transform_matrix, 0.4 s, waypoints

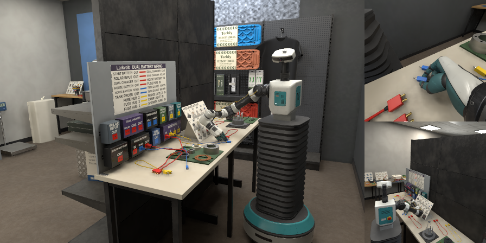R 330 -319 867, -52 34 -78, 56 83 -1, 1, tips 15 35 124, 16 59 125, 7 44 70, -10 40 62, -21 39 56. Base. Camera 2052 747 1453, -74 -64 -21, -65 76 -2
matrix: -0.645 0.555 -0.525 0.330 0.438 0.831 0.342 -0.319 0.626 -0.009 -0.780 0.867; gripper: 0.001; thumb: 0.015 0.035 0.124; index: 0.016 0.059 0.125; middle: 0.007 0.044 0.070; ring: -0.010 0.040 0.062; little: -0.021 0.039 0.056
base: 0.000 0.000 0.000

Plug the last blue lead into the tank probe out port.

matrix: -0.645 0.556 -0.524 0.330 0.438 0.831 0.342 -0.319 0.626 -0.010 -0.780 0.895; gripper: 0.000; thumb: 0.016 0.044 0.121; index: 0.018 0.049 0.121; middle: 0.007 0.044 0.066; ring: -0.010 0.041 0.058; little: -0.021 0.040 0.053
